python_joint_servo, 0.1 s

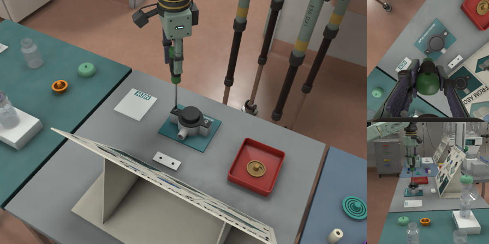R joints 39 109 -72 97 -67 105 93, 686 114 222, -2 1 -100, 47 88 0, 31. Torso joints 618. Camera 1087 562 734, -44 -46 -77, -74 68 2
arm.servo_j([0.676, 1.898, -1.249, 1.691, -1.172, 1.829, 1.618])
arm.gripper.move(0.031)
torso.move(0.618)

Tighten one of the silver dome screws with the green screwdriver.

arm.servo_j([0.663, 1.883, -1.241, 1.687, -1.187, 1.852, 1.111])
arm.gripper.move(0.021)
torso.move(0.619)
